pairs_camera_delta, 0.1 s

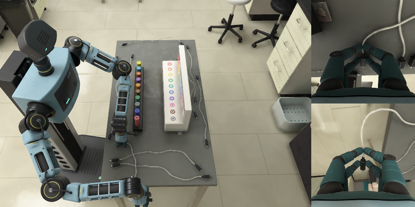R -57 455 1169, 15 54 83, 5 -84 54, 0, tips 19 -7 129, 19 8 129, -19 12 131, -19 -13 131. L -189 226 1424, -4 58 82, -5 81 -58, 0, tips 19 7 129, 19 -9 129, -19 -12 131, -19 13 131. Base. Camera 1306, 0 -58 -82

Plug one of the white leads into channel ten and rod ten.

R: position x=+0 y=+0 z=+0 rotation rx=-0.1 ry=+0.0 rz=+0.0 thumb thumb_x=+0 thumb_y=+9 thumb_z=-4 index index_x=+0 index_y=-14 index_z=-7 middle middle_x=+0 middle_y=-19 middle_z=-9 ring ring_x=+0 ring_y=+20 ring_z=-9 | L: position x=+1 y=-8 z=-15 rotation rx=+0.0 ry=+0.1 rz=+0.0 thumb thumb_x=+0 thumb_y=-13 thumb_z=-7 index index_x=+0 index_y=+20 index_z=-11 middle middle_x=+0 middle_y=+27 middle_z=-15 ring ring_x=+0 ring_y=-29 ring_z=-16 | base forward=+0 left=+0 turn_left=+0.0
